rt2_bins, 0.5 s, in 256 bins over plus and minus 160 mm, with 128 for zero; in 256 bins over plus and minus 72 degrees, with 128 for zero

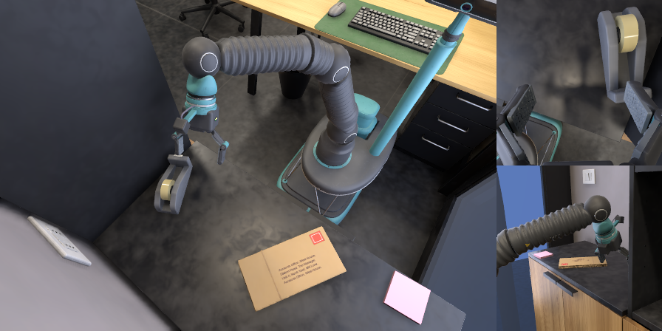R 629 -186 106, 47 17 -87, 38 -93 2, 96. Camera 825 141 669, -38 -33 -86, -60 80 -4

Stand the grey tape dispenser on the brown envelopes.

0 184 112 117 112 128 131 0
